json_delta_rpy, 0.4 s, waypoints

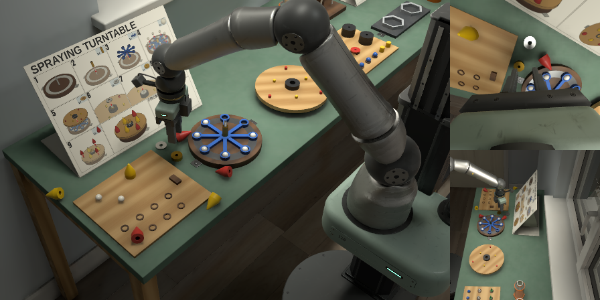R 233 -490 73, 0 0 -100, -89 -46 0, 31. Camera 882 282 978, -53 -49 -69, -68 73 1

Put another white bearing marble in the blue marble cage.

{"arm": {"position": {"x": 108.1, "y": 9.1, "z": -0.3}, "rotation": {"roll": -0.1, "pitch": -0.2, "yaw": -0.1}}}
